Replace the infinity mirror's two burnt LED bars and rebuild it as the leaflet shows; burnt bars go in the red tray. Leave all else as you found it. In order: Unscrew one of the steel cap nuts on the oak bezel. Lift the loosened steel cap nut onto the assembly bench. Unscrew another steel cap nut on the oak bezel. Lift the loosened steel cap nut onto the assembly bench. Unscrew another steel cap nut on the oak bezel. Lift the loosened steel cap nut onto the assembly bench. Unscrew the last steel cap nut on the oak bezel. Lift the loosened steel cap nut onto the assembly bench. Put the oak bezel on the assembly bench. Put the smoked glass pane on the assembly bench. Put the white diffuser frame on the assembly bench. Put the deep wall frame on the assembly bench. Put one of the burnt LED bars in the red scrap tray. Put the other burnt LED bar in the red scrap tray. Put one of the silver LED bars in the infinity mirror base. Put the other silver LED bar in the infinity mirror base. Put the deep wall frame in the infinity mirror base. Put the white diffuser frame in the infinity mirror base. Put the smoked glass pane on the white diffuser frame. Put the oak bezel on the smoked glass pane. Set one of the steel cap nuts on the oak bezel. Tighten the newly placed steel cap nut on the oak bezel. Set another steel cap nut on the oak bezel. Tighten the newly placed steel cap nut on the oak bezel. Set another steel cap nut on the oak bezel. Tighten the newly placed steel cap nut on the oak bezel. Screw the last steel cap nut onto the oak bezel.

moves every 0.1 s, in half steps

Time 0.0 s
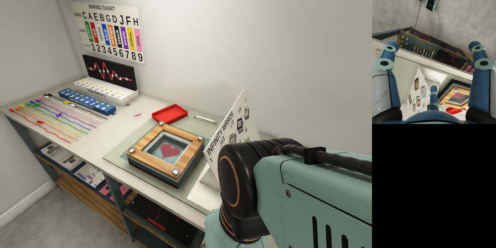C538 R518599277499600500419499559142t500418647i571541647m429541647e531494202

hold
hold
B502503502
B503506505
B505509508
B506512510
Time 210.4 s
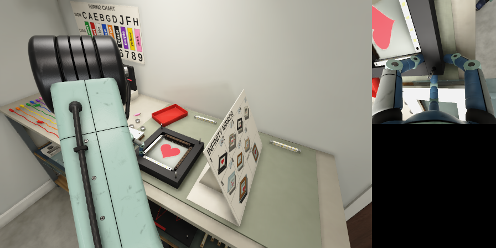C538 R448638373528596508408529473044t500470647i526515647m474515647e464525309

Rt500500499i495497500m504497500
Ri495497500m504497500
Ri500500499m504497500
Rt500509498i491495496m508496497
Rt500524491i474485485m525487486
Rt500535482i461478471m537479471
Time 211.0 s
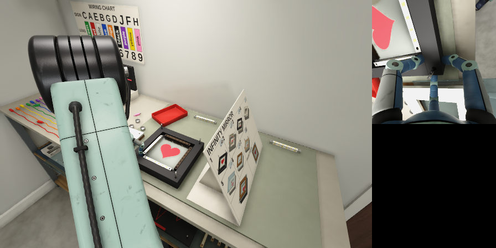C538 R448638373528596508408529473035t500472646i521513646m479513646e464525309

Rt500536479i460476466m540477466
Rt500533481i463477470m537478470
Rt500527486i469480478m531481478
Rt500525488i471481481m529482481
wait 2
R498494499502500492500
R498488499504500487500
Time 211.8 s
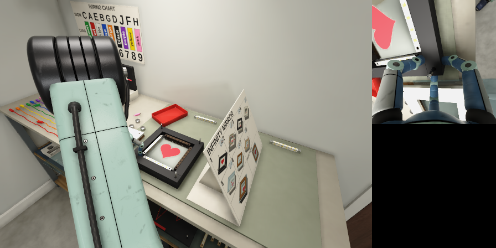C538 R448638373530595509409532473035t500472646i520513646m479512646e463525309

R500476500t500528486i470479479m531481479
R500466500504500495500t500527487i472481481m529483481
R500460500t500530484i468479477m532481477
R498456499t500534481i465478473m536479473
R500458500t500537478i462476469m538477469
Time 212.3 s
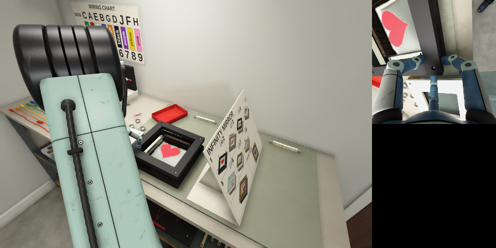C538 R448629373532594510410534474034t500472647i520512645m479512645e464521306

R500460500
R500460500
R500462500
R500478500
hold
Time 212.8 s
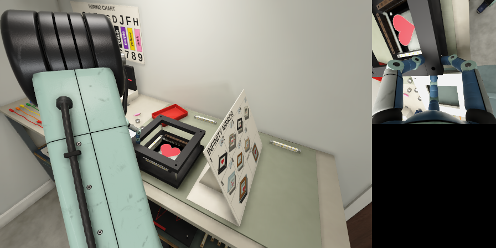C538 R448621373532594510410534474034t500472647i520512645m479512645e466518303

hold
R496486499499488498500
R490476497496474499500
R481474494496464499500
R471478493496460499500
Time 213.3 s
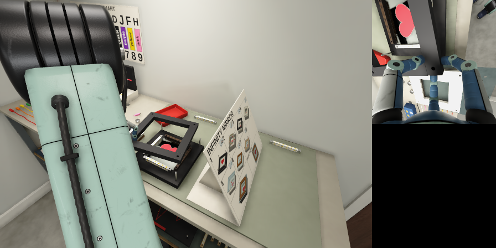C538 R445617372528595514417531455034t500472647i520512645m479512645e466515300

R469482493496460499500i463476470
R471486493496460499500
R473490492498458499500
R473492492498458501500
R473494492500458500500
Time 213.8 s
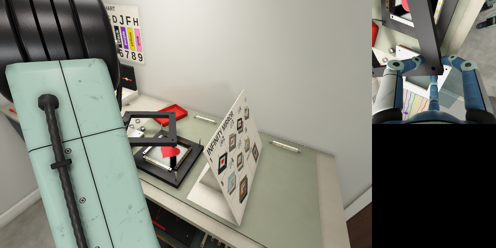C538 R436614370519596519440527425034t500472647i520512645m480512645e467512296

R473496494501458498500
R473498494501458498500
R475498493502458499500
R475498493504458499500
R475500493504458499500
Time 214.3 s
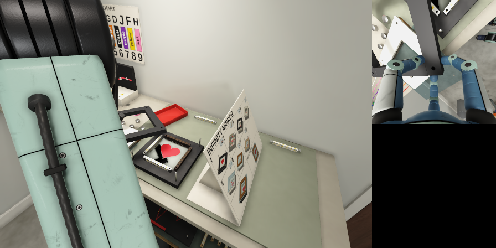C538 R429614369510596525474527407034t500472647i521512645m480512645e467510293

R475508493504460499500
R475516493505460497500i463476471
R477528493507460498500m537476471
R479542494507462498500
R481556494509462498500
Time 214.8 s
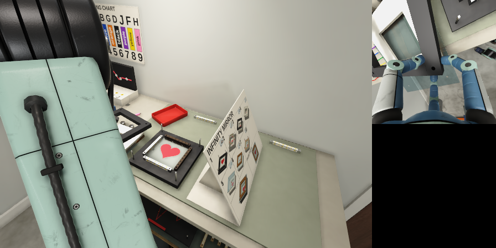C538 R423623367502595530510530405034t500472647i521511645m480512645e465511294

R485564495509462498500
R491558495509470498500
R495544496506480500500
R499522498504490501500
hold
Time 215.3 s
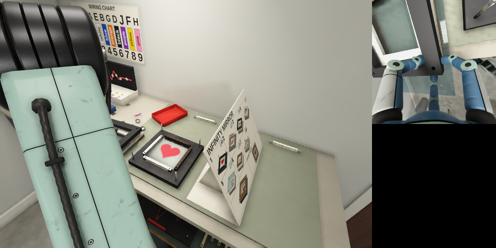C538 R420635366496594533530532410034t500472647i521511645m480512645e462516298

hold
hold
R499496502505500504500
R501500502507502504500
R506508502507504506500t500537477m536476471
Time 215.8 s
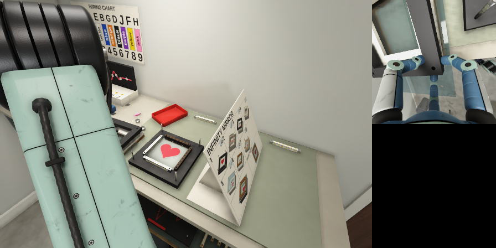C538 R420635367495594534528534410034t500472647i521511645m480512645e462515298

R506512502506504508500
R504510501
R500506500
hold
Ri464476472
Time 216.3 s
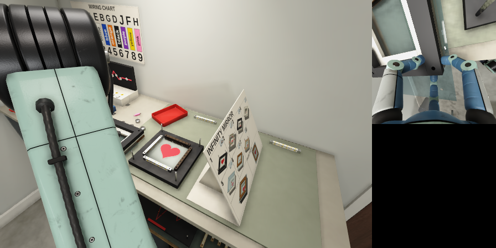C538 R421638367493593535526536410034t500472647i521511645m480511645e462516299

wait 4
R501496502
hold
hold
Rt500538476m535475471
hold
R501496502500502500500t500530484i471481482m529481481
Rt500511496i489493496m511492496
